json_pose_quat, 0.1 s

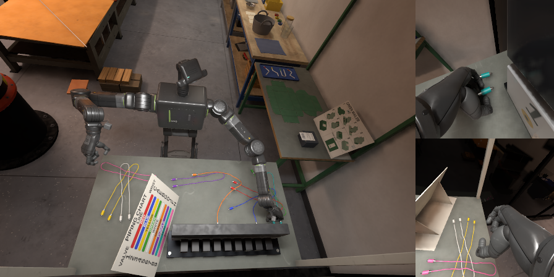R 370 -365 1169, 17 31 -94, 87 -50 -1, 25, tips 16 19 106, 16 74 108, 6 44 74, -10 40 66, -21 39 60. L 590 612 847, 36 1 -93, 3 -100 0, 14, tips 17 -27 106, 17 -68 108, 6 -43 74, -10 -40 66, -22 -39 59. Base. Camera 821 5 2057, -56 14 -81, 3 99 15
{"right": {"position": [0.370, -0.365, 1.169], "rotation": [0.093, -0.852, -0.492, -0.153], "gripper": 0.025, "thumb": [0.016, 0.019, 0.106], "index": [0.016, 0.074, 0.108], "middle": [0.006, 0.044, 0.074], "ring": [-0.010, 0.040, 0.066], "little": [-0.021, 0.039, 0.060]}, "left": {"position": [0.590, 0.612, 0.847], "rotation": [0.004, -0.983, -0.017, -0.182], "gripper": 0.014, "thumb": [0.017, -0.027, 0.106], "index": [0.017, -0.068, 0.108], "middle": [0.006, -0.043, 0.074], "ring": [-0.010, -0.040, 0.066], "little": [-0.022, -0.039, 0.059]}, "base": [0.000, 0.000, 0.000]}

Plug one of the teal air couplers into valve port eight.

{"right": {"thumb": [0.017, 0.019, 0.106], "index": [0.016, 0.074, 0.107], "little": [-0.022, 0.039, 0.059]}, "left": {"position": [0.590, 0.613, 0.847], "thumb": [0.017, -0.026, 0.106], "index": [0.017, -0.067, 0.107], "little": [-0.021, -0.039, 0.059]}}
